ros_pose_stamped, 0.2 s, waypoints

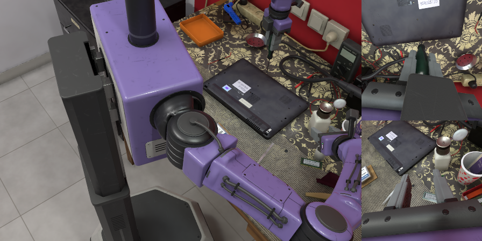R 512 -168 178, 20 79 -58, 97 -24 0, 42. L 548 215 192, 0 0 -100, -6 100 0, 23. Base. Camera -107 -685 1096, 21 59 -78, 94 -34 -1
right_pose: {position: {x: 0.5118, y: -0.1682, z: 0.1779}, orientation: {x: -0.699, y: -0.547, z: -0.363, w: 0.284}}
right_gripper: {position: 0.0421}
left_pose: {position: {x: 0.5481, y: 0.2147, z: 0.1920}, orientation: {x: 0.032, y: -0.999, z: -0.002, w: 0.002}}
left_gripper: {position: 0.0231}
base: {forward: 0.0000, left: 0.0000, turn_left: 0.000}

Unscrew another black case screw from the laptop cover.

right_pose: {position: {x: 0.5117, y: -0.1681, z: 0.1779}, orientation: {x: -0.699, y: -0.546, z: -0.363, w: 0.284}}
left_pose: {position: {x: 0.5680, y: 0.1800, z: 0.1922}, orientation: {x: -0.316, y: -0.949, z: 0.002, w: 0.002}}
left_gripper: {position: 0.0003}
base: {forward: 0.0001, left: 0.0000, turn_left: 0.000}
